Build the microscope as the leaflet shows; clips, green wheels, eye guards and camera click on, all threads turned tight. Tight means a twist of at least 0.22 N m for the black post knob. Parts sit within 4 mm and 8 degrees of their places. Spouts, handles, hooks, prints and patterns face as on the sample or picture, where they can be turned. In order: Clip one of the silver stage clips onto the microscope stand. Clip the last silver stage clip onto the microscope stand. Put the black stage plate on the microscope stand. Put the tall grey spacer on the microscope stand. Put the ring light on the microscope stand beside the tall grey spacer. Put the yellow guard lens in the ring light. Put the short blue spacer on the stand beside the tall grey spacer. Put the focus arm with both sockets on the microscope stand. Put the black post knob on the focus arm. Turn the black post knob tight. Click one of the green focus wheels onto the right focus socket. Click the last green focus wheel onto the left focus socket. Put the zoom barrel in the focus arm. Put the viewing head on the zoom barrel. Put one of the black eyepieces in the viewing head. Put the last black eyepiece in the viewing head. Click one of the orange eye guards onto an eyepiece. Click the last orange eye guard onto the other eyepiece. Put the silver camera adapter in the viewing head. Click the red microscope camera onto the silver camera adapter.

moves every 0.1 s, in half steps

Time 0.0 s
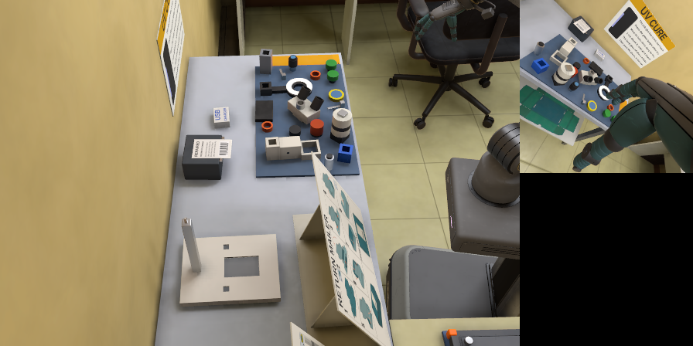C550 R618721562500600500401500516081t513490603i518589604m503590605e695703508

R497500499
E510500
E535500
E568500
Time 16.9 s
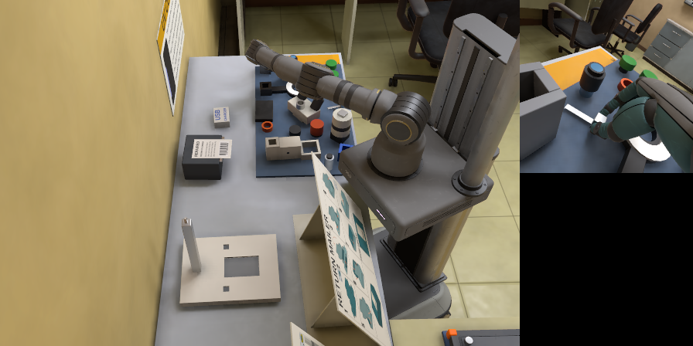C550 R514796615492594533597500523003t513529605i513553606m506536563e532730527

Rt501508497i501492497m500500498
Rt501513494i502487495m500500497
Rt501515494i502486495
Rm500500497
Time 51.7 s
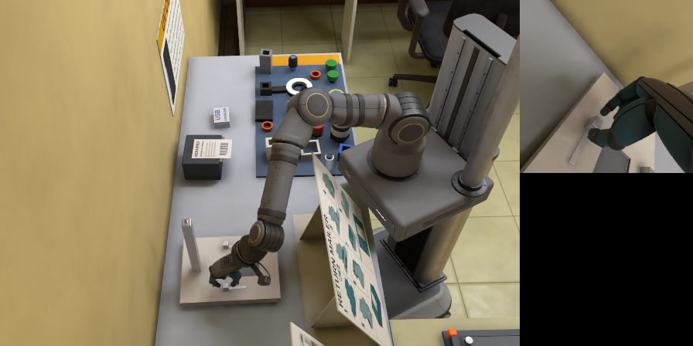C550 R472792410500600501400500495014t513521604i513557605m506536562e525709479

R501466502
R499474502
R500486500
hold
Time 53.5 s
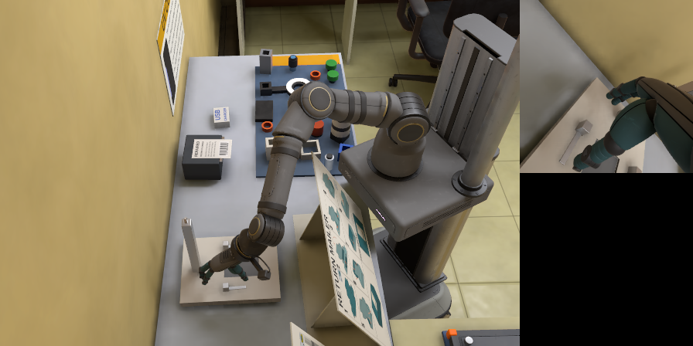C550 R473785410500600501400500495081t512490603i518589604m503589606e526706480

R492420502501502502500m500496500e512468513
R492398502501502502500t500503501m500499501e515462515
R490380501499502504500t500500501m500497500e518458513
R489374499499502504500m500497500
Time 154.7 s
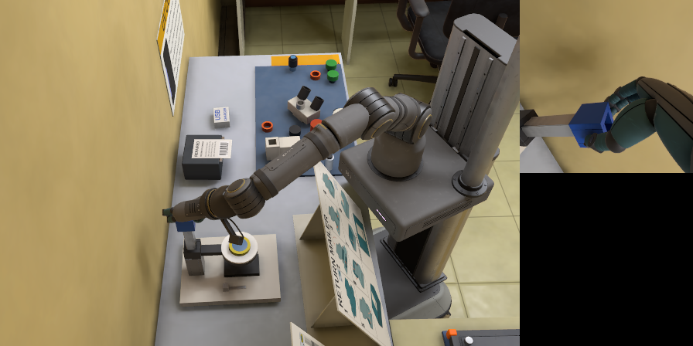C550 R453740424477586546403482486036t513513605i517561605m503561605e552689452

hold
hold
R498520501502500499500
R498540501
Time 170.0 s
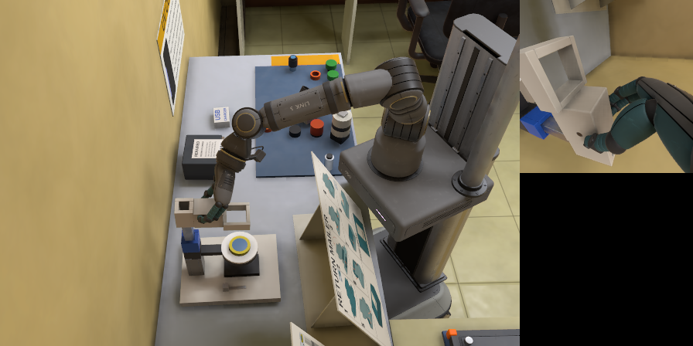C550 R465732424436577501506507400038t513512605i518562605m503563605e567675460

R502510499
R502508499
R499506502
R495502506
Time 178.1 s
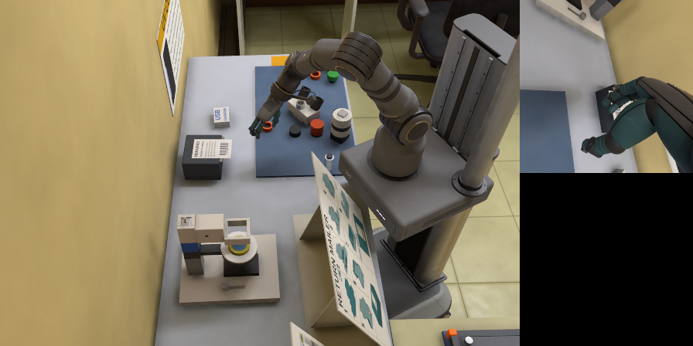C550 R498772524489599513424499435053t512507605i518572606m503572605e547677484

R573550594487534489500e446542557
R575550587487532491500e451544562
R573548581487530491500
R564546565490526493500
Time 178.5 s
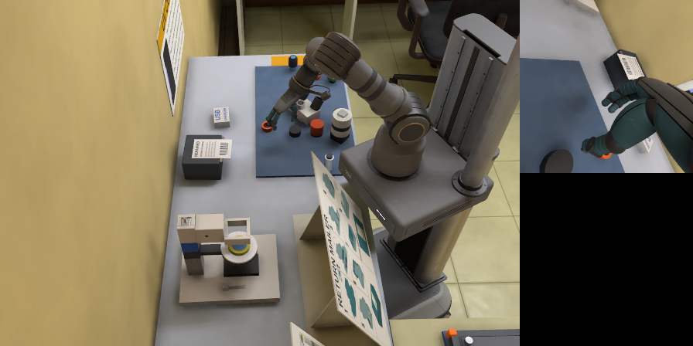C550 R513782542497600504411499454053t512507605i518572606m503572605e538685495

R552540550490522495500
R531536527495514497500
R514530513
R502520501
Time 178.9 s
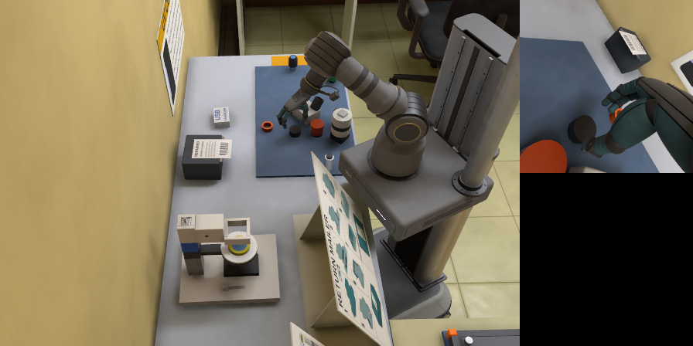C550 R520788548499600500407499463053t512507605i518572606m503572605e535690503

hold
hold
R500500500
hold
R500502500
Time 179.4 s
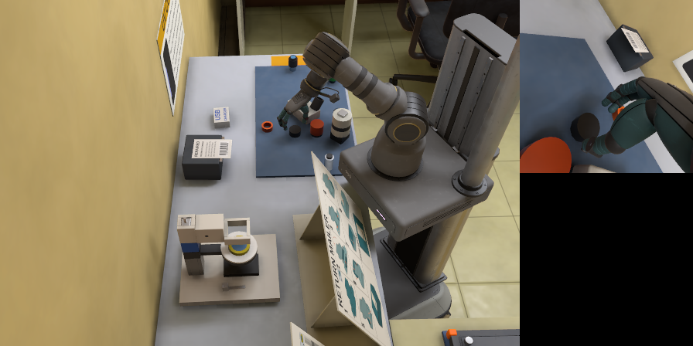C550 R521790548500600500407500463053t512507605i518572606m503572605e535691504

R500516500
R502532499
R502538499
R500534500
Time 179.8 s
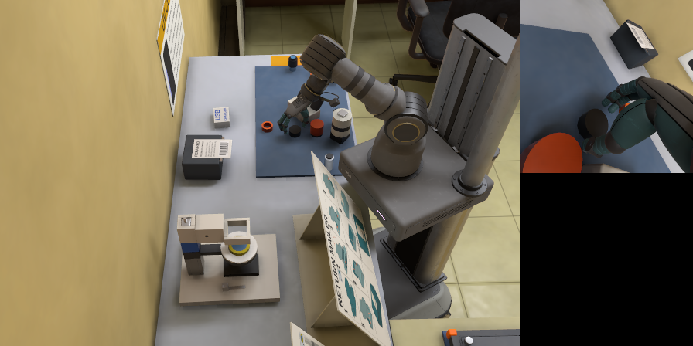C550 R521795548500600500407500463053t512507605i518572606m503572605e533694506

R500520500
hold
hold
Rt500501500i500499500m500497500
Rt500504500i500497500m500495500
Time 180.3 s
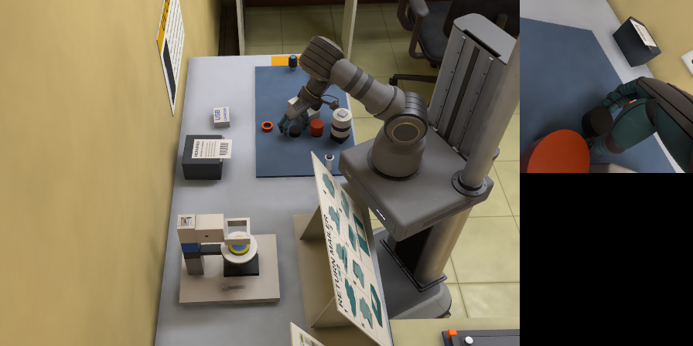C550 R521797549500600500407500463053t512507605i518572606m503572605e532695507

Rm500495500
Ri500496500m500495500
Rt500503500i500496500m500494500
Rt500503500i500496500
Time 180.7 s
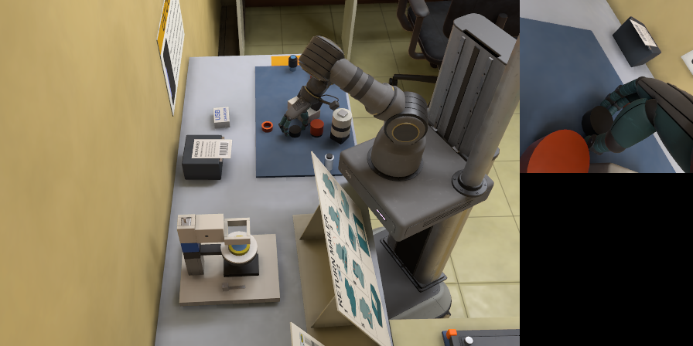C550 R521797549500600500407500463042t513511605i518567606m503564606e532695507

Rt500504500i500495500m500494500
Rt500504500i500495500m500494500
Rt500504500i500494500m500494500
Rt500502500i500494500m500499500
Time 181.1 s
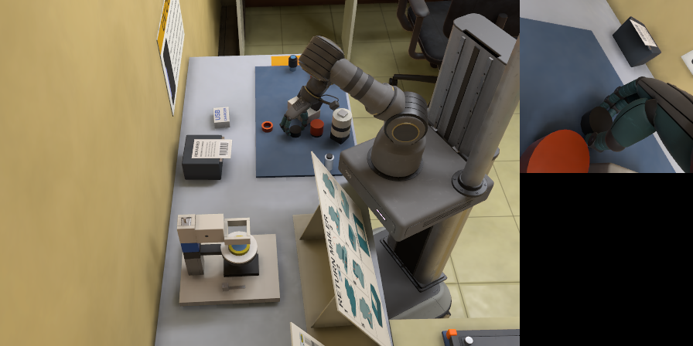C550 R521797549500600500407500463034t513514605i518562606m503559606e532695507

Rt500500499i500494499
Rt500505499i500497499m500497499
Rt501512498i500494498m500494498
Rt501514498
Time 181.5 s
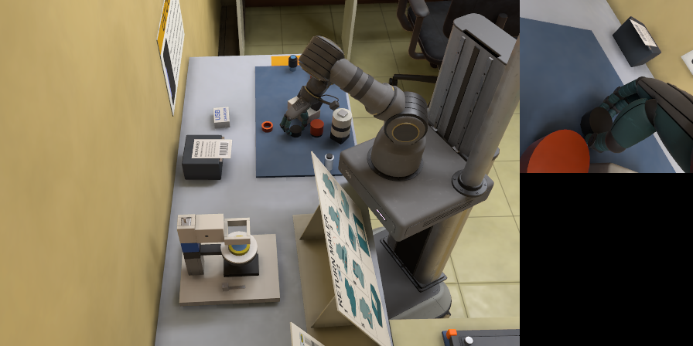C550 R521797549500600500407500463032t513514604i518560605m503558605e532695507

Rt501512498m500496499
Rt501513498i499493499m501496499
Rt501515497i499492498m501495498
Ri499491498
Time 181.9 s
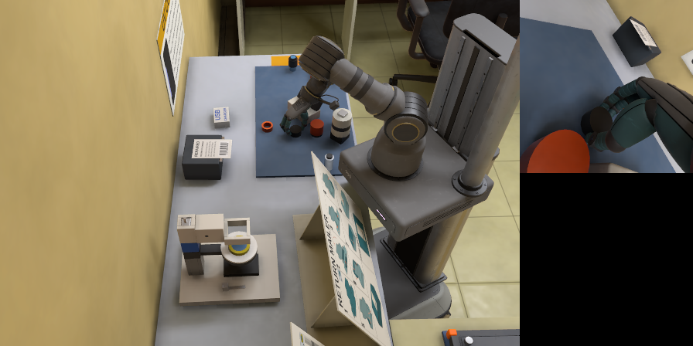C550 R521797549500600500407500463032t513515604i518560605m503558605e532695507

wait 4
R499500498
hold
hold
R498484499
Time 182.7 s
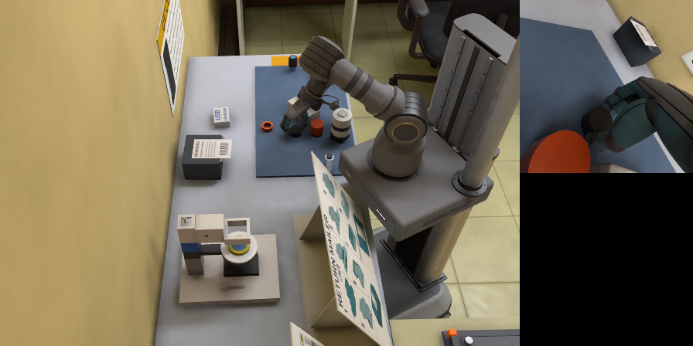C550 R521797548500600500407500463031t513515604i518560605m503558605e532695507

R494468500
R478458504504498501500
R459458508511496503500
R427460515521496507500e505482459
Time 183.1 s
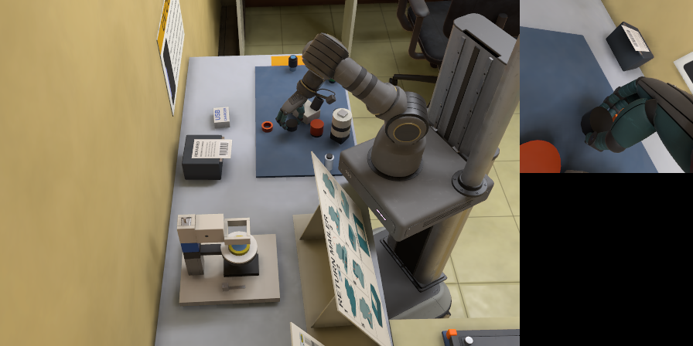C550 R516790550499600504408500462031t513515604i518560605m503558605e534691503

R402460514526496511500e501486454
R384462510529496514500
R380466503527498515500m500494498
R378468496527500515500t501517497i500490498m500493498
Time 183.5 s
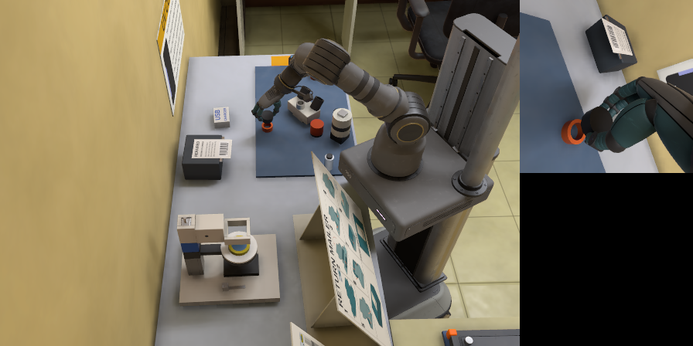C550 R499784552492598519408500460031t513515604i518560605m503558605e534689496

R378468487525502516500t501519496i500488497
R377466479524502518500t501520496
R380466472522502519500m501493498e496508457
R383464463520504517500e497508455
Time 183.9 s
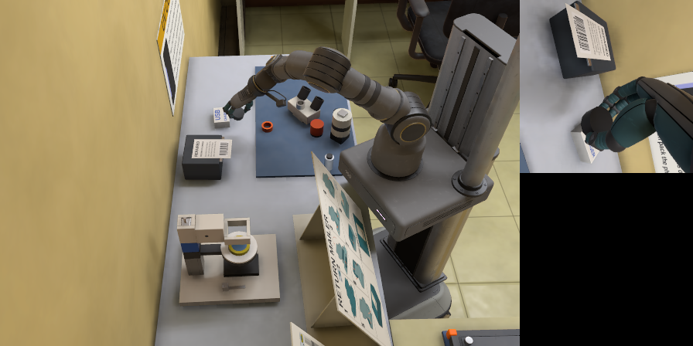C550 R476778549482593533408497461031t513516605i518559605m503558605e534689489

R389460453518506518500e499506454
R397454440513508517500e508498454
R407450429509510518500e513494452
R421446414507510517500t501516497i499490498e523486450
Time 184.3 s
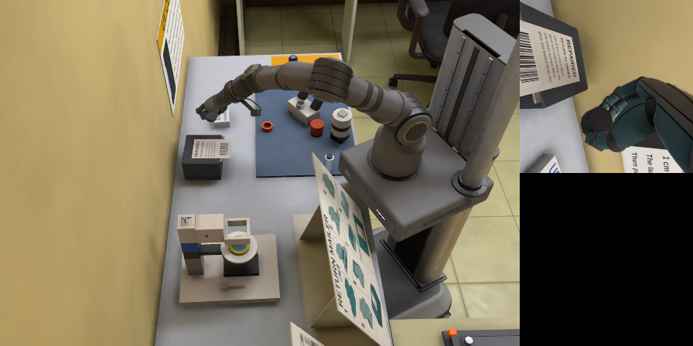C550 R455769538474586543407489466031t513516605i519559605m504558605e535690480

R439444403503512516500t501513497i499492498m500494498e531480447
R459442393499512513500
R476442388495512510500
R488444387491510507500
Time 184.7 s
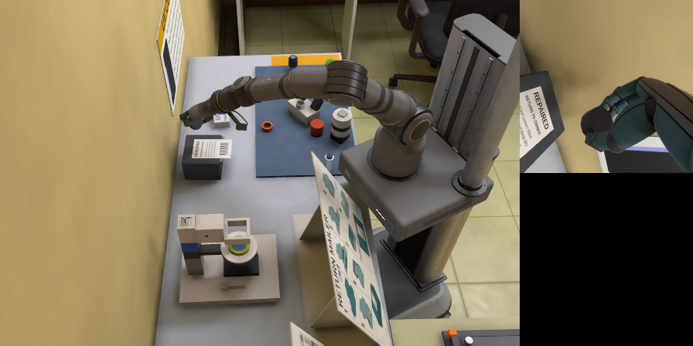C550 R448759519471585544406482473031t513515604i518559605m503558605e542685472

R496448385489508505500
R499456382488508501500
R501458381485506498500t501515497i499491498
R501454381484506496500
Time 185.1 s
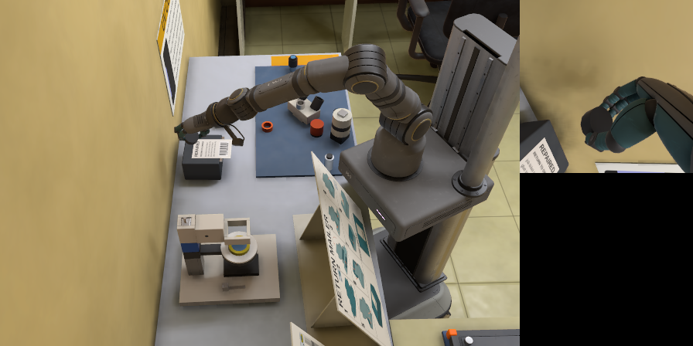C550 R448752497473588539404480479031t513515604i518559605m503558605e551677473

R502450383484504496500t502517497i499490498m500493498
R504454378483502492500t502519496i499489498
R506460376482498489500t502520495i499488497
R504462376480498487500
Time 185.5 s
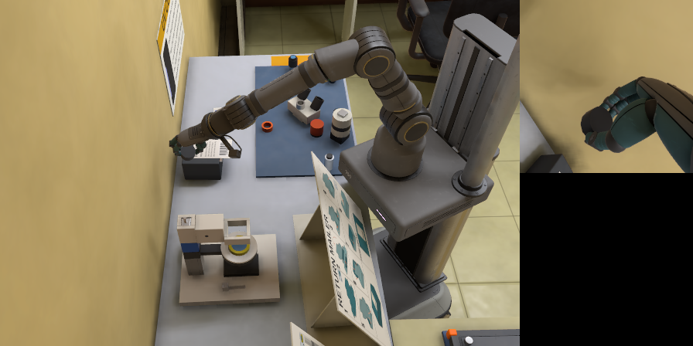C550 R449743476477593530403482482031t513516604i518560605m503558605e555672481

R504462378480496487500
R504464378479494485500
R504462378481492485500
R505462380480492483500
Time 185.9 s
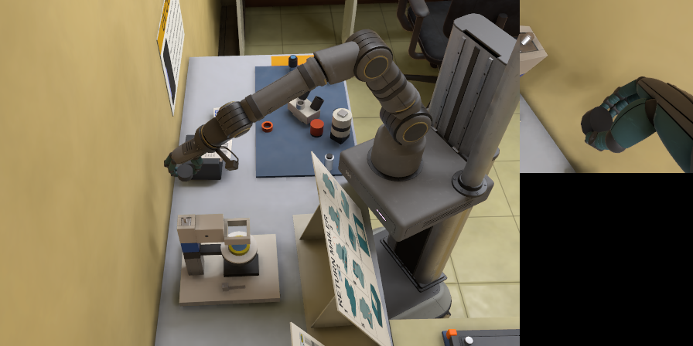C550 R450737456484597519403488481031t513516604i518560605m503558605e553674480

R507460381480490483500
R511462387482490482500
R513466394482488482500t500519496m501492497
R509476410485488484500
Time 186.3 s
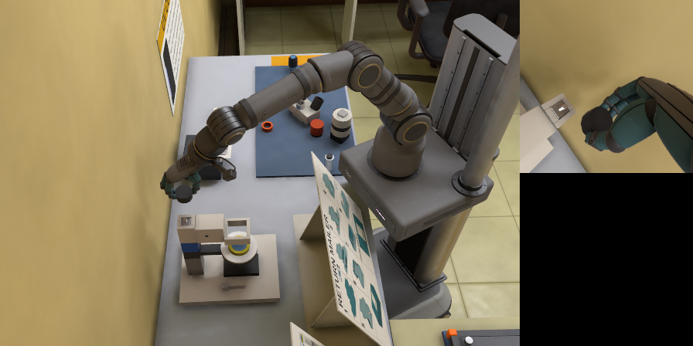C550 R452730432496600506403497475031t513516604i518560605m503558605e548678477

R502490429487490485500t500517496i500489497m501493497
R497506455t500514498i500492498m501494498
R494516479494496495500
R496516495
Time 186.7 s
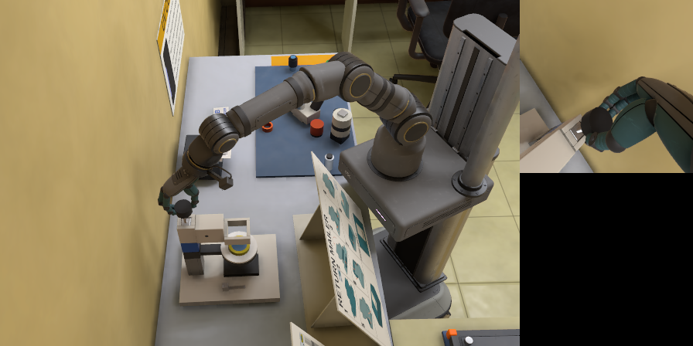C550 R452731424501600501404501471031t512515605i518559605m503558605e544682474

Rm501495498
hold
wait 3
R499498502
Rt502515497
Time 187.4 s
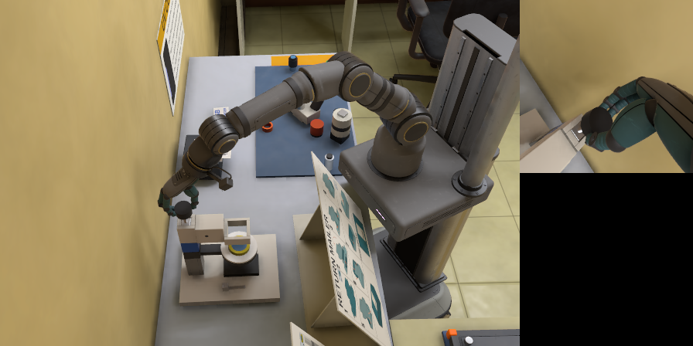C550 R452732424501600501404501471031t512515605i518559605m504558605e543682474

hold
hold
hold
R501504502
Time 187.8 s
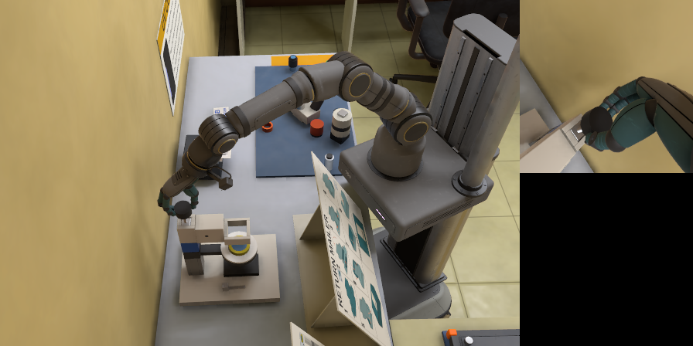C550 R452732424501600501404501471031t513515605i518559605m504558605e543682474

R501508502
R499510502
R499512502
R501512502
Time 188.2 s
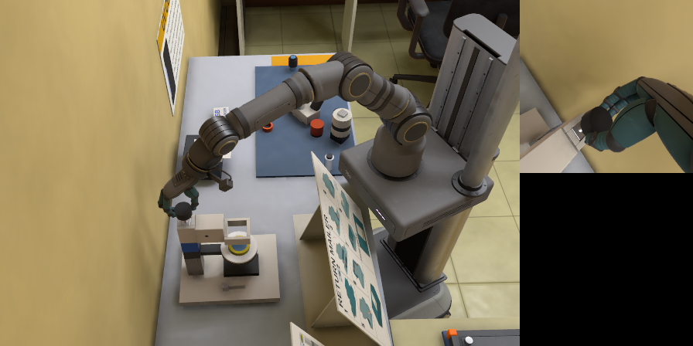C550 R452734425501600501404501471031t513515605i518559605m504558605e543682474

R501512502
R501510502
R499512502499500498500
R501512502
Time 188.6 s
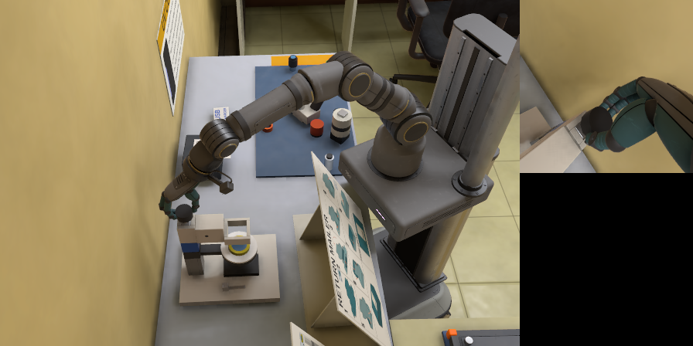C550 R452736425501600501404501471031t513515605i518559605m504558605e543682474

R501510502
R501510502
R499510502
R498510501
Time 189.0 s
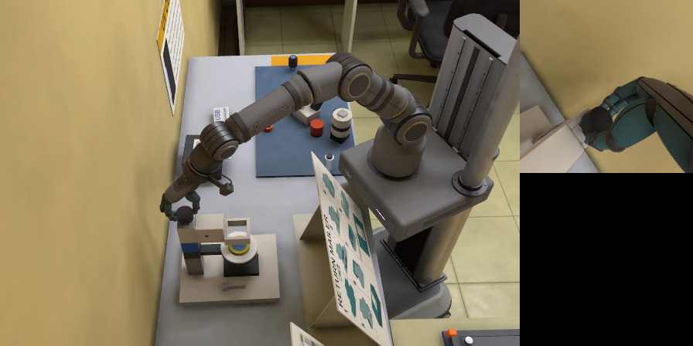C550 R452738425502600501404502471031t513515605i518559605m504558605e543683475

R500512500t502515497i499491498
R500516500t502517497i499490498m500494499
R498518501t502520495i499489497m500493498
R498500501500500500500
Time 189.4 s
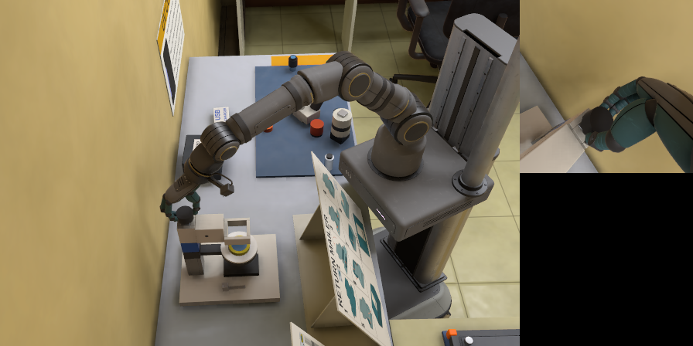C550 R452738425501600500404501471031t513515605i518559605m504557605e543682475

hold
hold
hold
hold
hold
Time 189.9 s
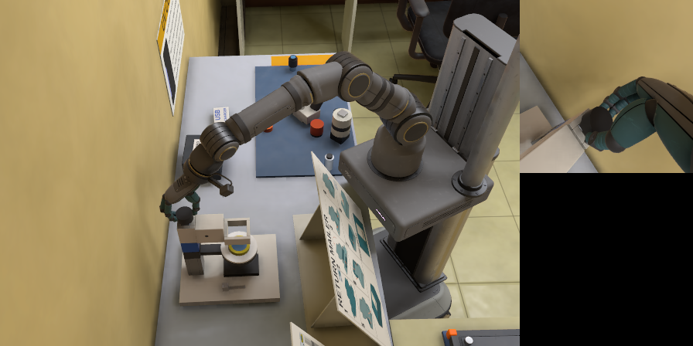C550 R452738425501600501404501471031t513515604i518559605m503558605e543682475

Rt502517497i499490498m500494499
Rt501514498i499492499m500495499
R500498500499500498500
hold
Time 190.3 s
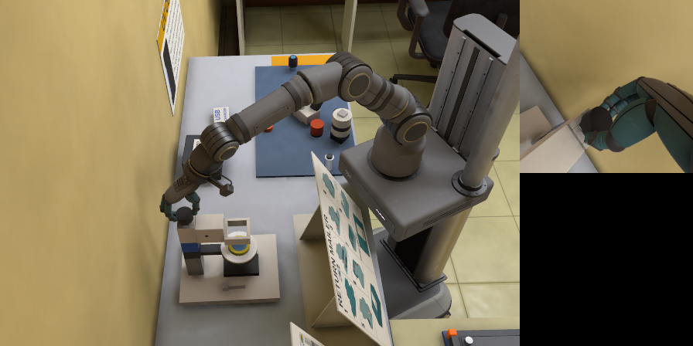C550 R452738425501600500404501471031t514515605i518560606m503558606e543683475

R500504500
R500508500
R500512500
R501510502
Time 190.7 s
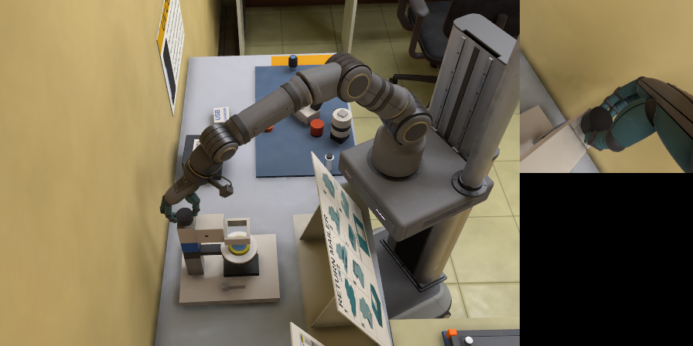C550 R452739425502600500404502471031t514515605i518560606m503558606e543683474

R501508502
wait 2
Rt500509499i500494499m501496499
Rt500502500i500499500m500499500
Rt500499500i500501500m500501500
Rt500499500i500502500m500502500
Rt500498500i500502500m500502500
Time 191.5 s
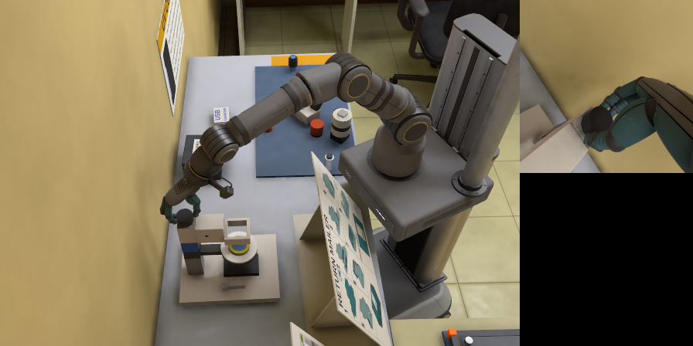C550 R452740425502600500404502471036t514514605i518562606m503560606e543683474

Rt500497500i500502500m500503500
Rt500494500i500507500m500509500
Rt500492499i500509499m500512499
Rt499495499m500509499
Rt499498500
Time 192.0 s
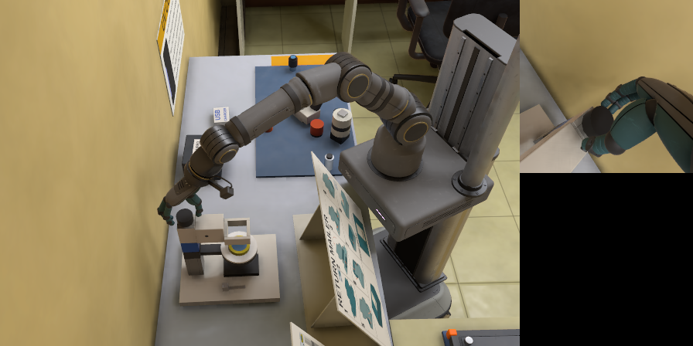C550 R452740425502600500404502471052t513507604i518570605m503571605e543683474

Rm501501500
hold
R498498499500496500500
R487498491499484504500
R482498482498472507500
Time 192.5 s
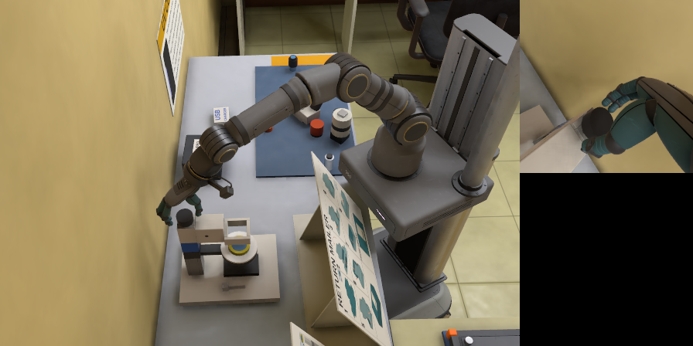C550 R452740425502600500405502470053t513507605i518572605m504572605e542683475

R487496468498464509500
R493496460499462511500
R489496455499460511500
R480498460497460511500t501507500
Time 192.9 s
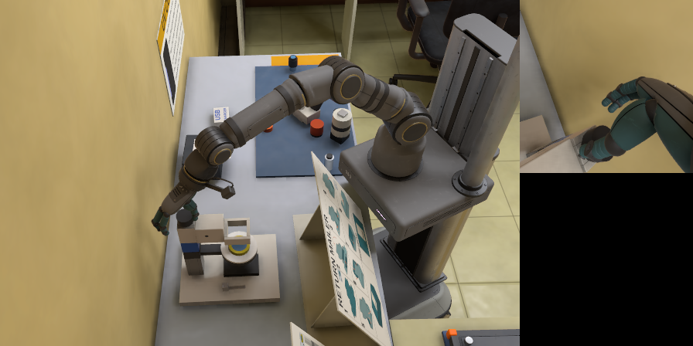C550 R450740418495600500415496447059t513501604i518572605m504572605e539687476

R469498473497462511500t500509500
R466498491497462511500t499510499
R467498509499460511500t496508499
R474498526499460511500t494505499
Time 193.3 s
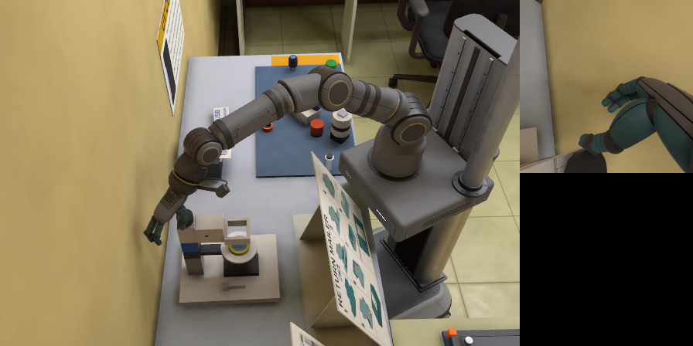C550 R445739414489599496431490429048t518511604i518572605m504572605e533693477

R490500538499460511500t493500500
R506500544498464509500t493496500
R522500540498476507500t494491501
R534500530499488502500t498488501
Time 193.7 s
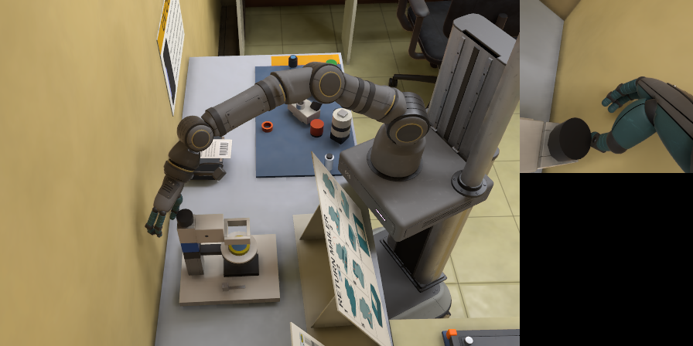C550 R444739420485599493448486416043t509517603i518572605m504572605e531694486

R542502515t501487501
R542500502t504489501
R539500485t507492500
R530500473t508496500
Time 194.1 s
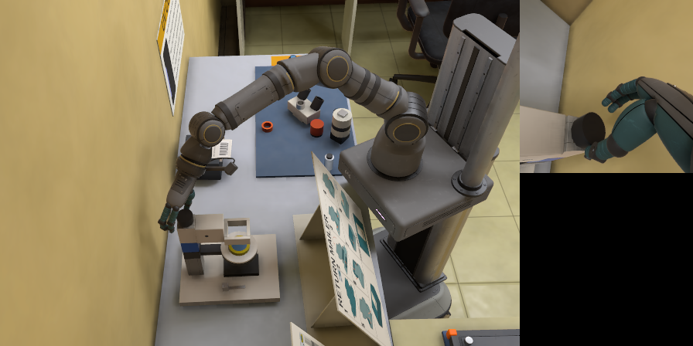C550 R451739422484598493449486415058t507502604i518572605m504572605e535688490

R519500463t507500500
R505500459t507504501
R489500462t505506501
R474502468t502508501
